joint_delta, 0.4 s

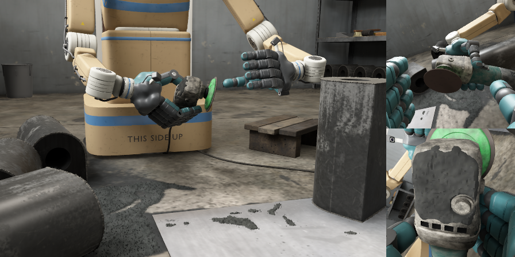R joints 42 8 67 83 -87 51, 539 45 252, -15 96 -23, 50 -12 -86, 60, tips 0 -43 179, 43 43 184, 14 43 184, -14 43 184, -43 43 184. L joints 34 36 67 121 -88 -33, 572 205 324, 9 -99 -8, -95 -6 -31, 127, tips 0 78 181, 43 -75 184, 14 -75 184, -14 -75 184, -43 -75 184. Torso joints 14. Camera 1699 -267 408, -94 27 -20, 27 96 1

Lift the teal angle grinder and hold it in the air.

R543495406581375449485t500522495i500486498m500486497r500487498l500487498 L542504425521405379501t500501500i500500500m500500500r500500500l500500500
